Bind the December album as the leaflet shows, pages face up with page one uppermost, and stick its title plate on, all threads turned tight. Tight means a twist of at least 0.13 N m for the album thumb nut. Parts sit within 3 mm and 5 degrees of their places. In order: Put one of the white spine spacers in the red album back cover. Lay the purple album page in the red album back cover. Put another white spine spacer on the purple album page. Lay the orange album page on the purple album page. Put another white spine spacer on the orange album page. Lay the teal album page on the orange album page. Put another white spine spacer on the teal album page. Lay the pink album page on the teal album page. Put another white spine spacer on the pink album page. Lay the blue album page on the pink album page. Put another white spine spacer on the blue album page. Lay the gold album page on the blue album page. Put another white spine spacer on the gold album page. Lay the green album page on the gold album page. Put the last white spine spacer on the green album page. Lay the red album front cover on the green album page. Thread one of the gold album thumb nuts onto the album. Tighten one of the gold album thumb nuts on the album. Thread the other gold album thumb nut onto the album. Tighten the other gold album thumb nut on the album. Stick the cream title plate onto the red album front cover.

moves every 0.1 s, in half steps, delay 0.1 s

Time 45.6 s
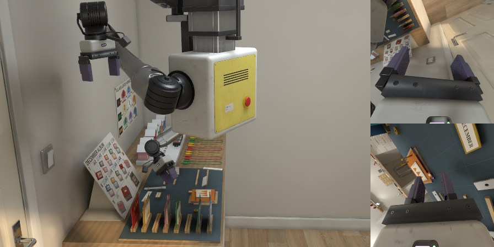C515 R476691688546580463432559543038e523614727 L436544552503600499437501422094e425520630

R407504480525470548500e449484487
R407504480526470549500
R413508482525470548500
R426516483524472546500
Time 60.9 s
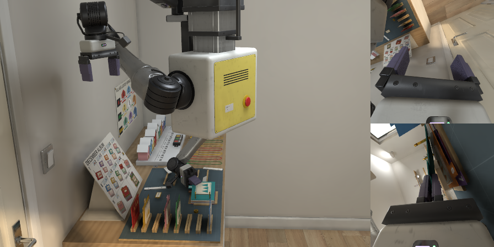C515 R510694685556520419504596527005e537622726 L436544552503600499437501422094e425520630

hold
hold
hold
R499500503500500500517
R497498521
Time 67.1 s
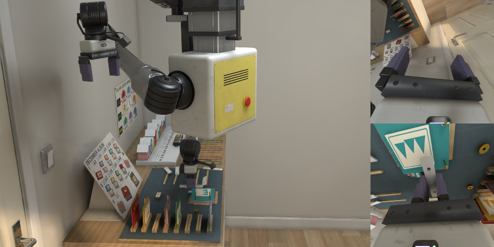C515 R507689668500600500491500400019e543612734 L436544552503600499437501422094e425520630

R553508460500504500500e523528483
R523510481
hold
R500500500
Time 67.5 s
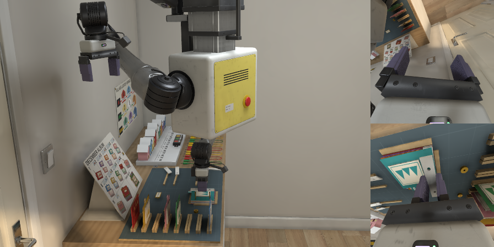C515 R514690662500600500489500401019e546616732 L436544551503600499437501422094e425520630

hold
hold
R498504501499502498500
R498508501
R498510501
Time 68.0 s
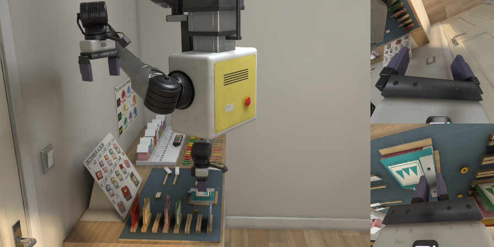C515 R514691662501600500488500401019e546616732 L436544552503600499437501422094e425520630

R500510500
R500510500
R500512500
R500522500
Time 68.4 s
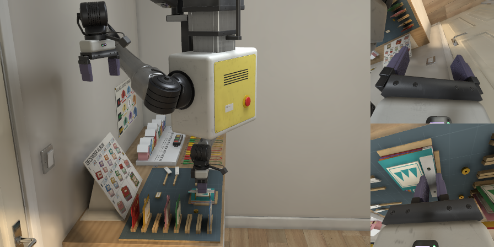C515 R514693662501600500488500401019e546617731 L436544552503600499437501422094e425520630

R500532500
R502538499
R500536500
R500522500
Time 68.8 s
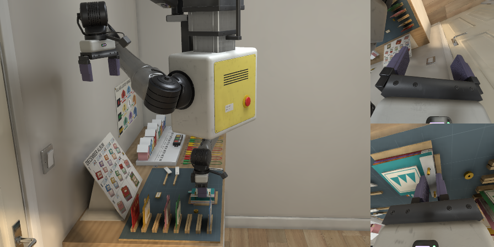C515 R514700662501600500488500401019e547620729 L436544552503600499437501422094e425520630

hold
hold
hold
R500500500500500500510
R500500500500500500506
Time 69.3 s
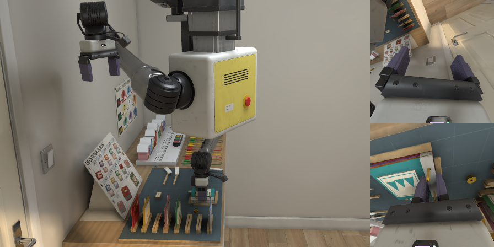C515 R514701662501600500488500401019e547620729 L436544552503600499437501422094e425520630

hold
hold
R500486500
R500460500e494482513
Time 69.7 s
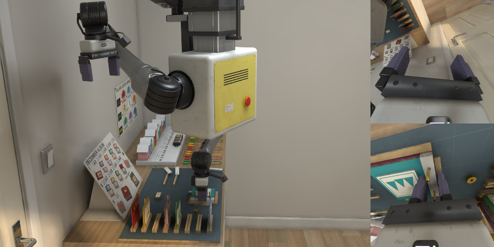C515 R514701662501600500488500401025e547620729 L436544551503600499437501422094e425520630

R492440495495510496500
R480436487486524490500
R467446478480538484505
R460464473476548480500
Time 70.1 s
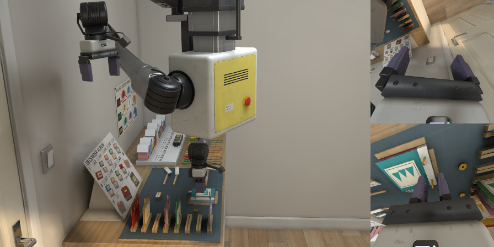C515 R510688660506599491473493404025e545616732 L436544552503600499437501422094e425520630

R456478471474550478500
R455482469473552479500e486506492
R455480469473552479500
R453480471473552479500
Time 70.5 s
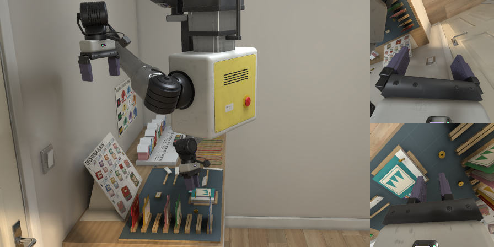C515 R501684654514594469439484423030e543618730 L436544552503600499437501422094e425520630

R455482469474550478500
R453480471474550478500
R453480471474550481500
R451480472474552481500
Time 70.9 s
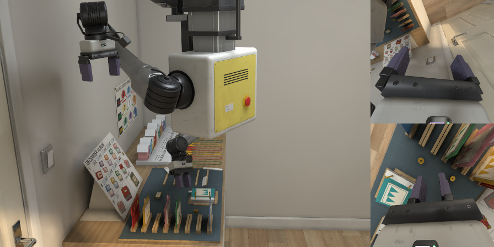C515 R491680648512584447413483453030e542621728 L436544552503600499437501422094e425520630

R453480471473552479500
R451478472473552479500
R458488475476550480500e507520484
R470502474477546482500
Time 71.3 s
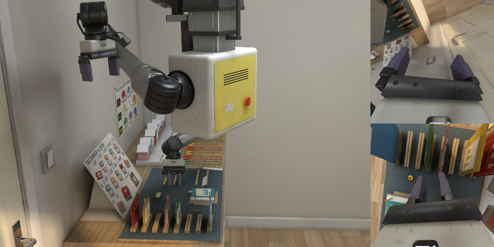C515 R482676642501572430401492491030e544625724 L436544552503600499437501422094e425520630

R482512478481536486500
R493514485487524491500
R496510493492514495500
hold
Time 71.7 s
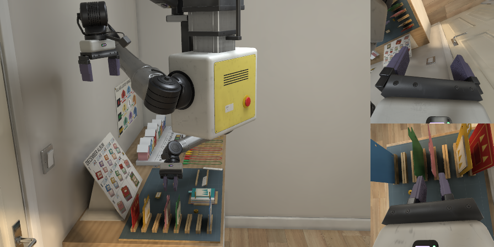C515 R479678639492564424401500511030e547629721 L436544552503600499437501422094e425520630

hold
hold
R499512487
R499524472500500500492
R497534457
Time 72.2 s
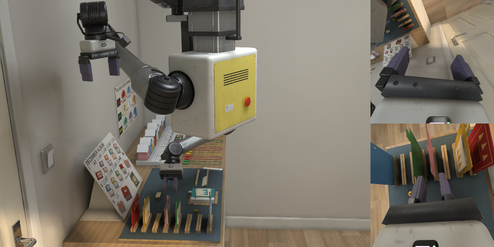C515 R479680637492564424401500511030e546631719 L436544552503600499437501422094e425520630

R496536455
R495532463
R496524472
R498512485
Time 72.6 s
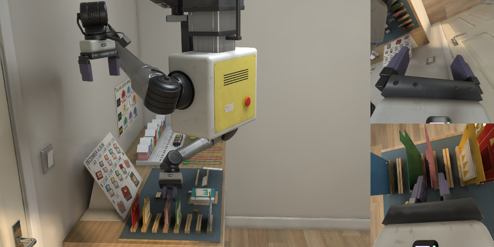C515 R478687629492564424401500511022e543636713 L436544551503600499437501422094e425520630

hold
hold
R500500500501500502478
R500500500
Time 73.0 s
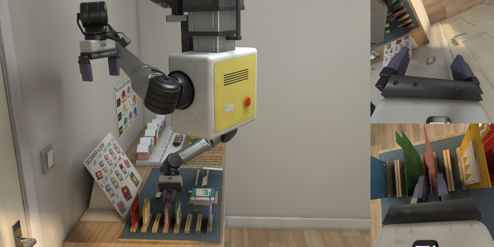C515 R478688628492564424401500511018e543636712 L436544552503600499437501422094e425520630

hold
hold
hold
hold
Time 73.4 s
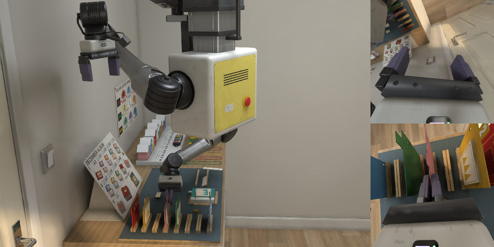C515 R478688628491564424401499511005e543636712 L436544552503600499437501422094e425520630

hold
R503474512
R504448528
R507432564e518454555
R510432595
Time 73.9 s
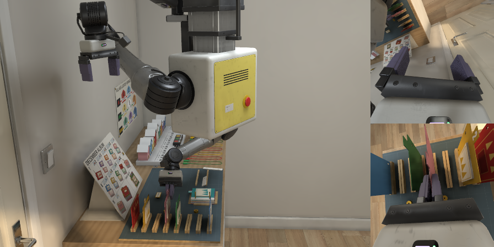C515 R479679634491565424401500511005e545631718 L436544551503600499437501422094e425520630

R513434615499500498500
R519442616500500493500
R527460603500504474500
R538480590501506452500
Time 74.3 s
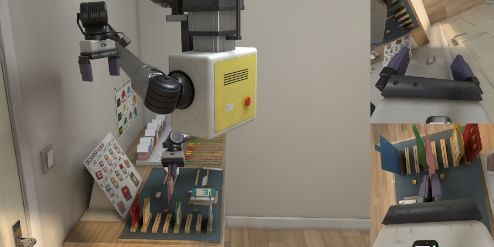C515 R483668657495565425401507513005e554618731 L436544552503600499437501422094e425520630

R543502565500508441500
R543514546500508436500
R543518534502508435500
R543518534502508435500
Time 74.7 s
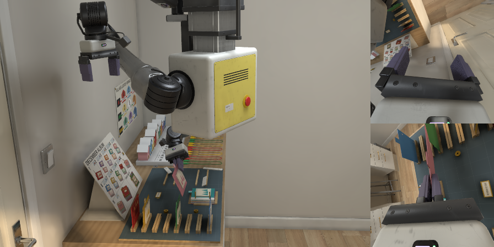C515 R492669668519562424414548519005e554614734 L436544551503600499437501422094e425520630

R542516537502508435500
R541516535502508435500
R540516534502508435500e482496502
R540514534503508437500
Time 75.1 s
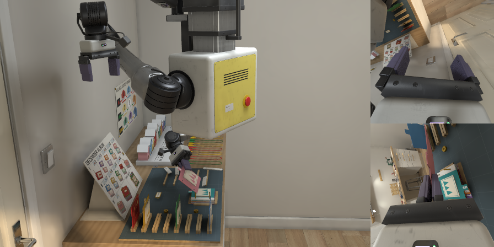C515 R500672675540549423446581524005e551614734 L436544551503600499437501422094e425520630

R541514535503508437500
R541516535503508437500
R537522533502508440500
R531530527502508447500
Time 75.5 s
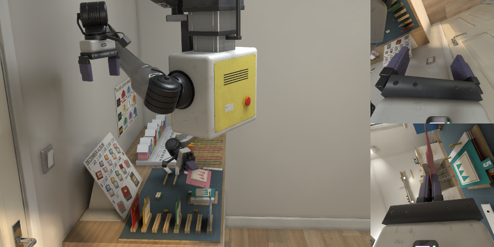C515 R508676682553529421488596527005e549615733 L436544552503600499437501422094e425520630

R520540516500504467500
R509544506
R500528500501500497500
R500510500
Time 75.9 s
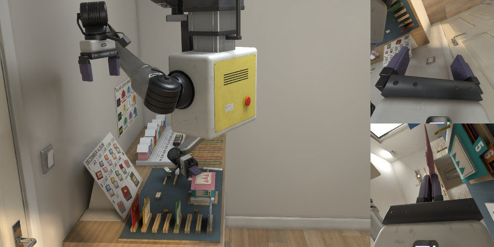C515 R511683684555521419504596527005e546619730 L436544551503600499437501422094e425520630

hold
R500500500
hold
R499504498
R497510499
